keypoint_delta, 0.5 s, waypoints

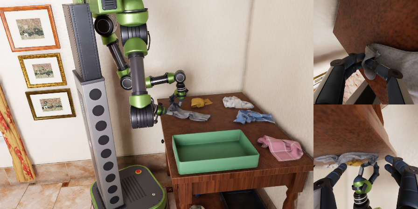R 24 718 1352, 40 56 72, -87 0 49, 89, tips 0 -54 146, 12 52 147, -12 53 147. L 80 736 1517, -37 82 43, 54 57 -62, 0, tips 0 6 141, 12 -9 145, -12 -10 145. Base. Camera 1542, -2 43 90, 100 5 0

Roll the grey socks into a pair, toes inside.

R500500500504500498496500502t500500500i500500500m500500500 L530532466460449546466439539t500480488i500519490m500520490 B500500500
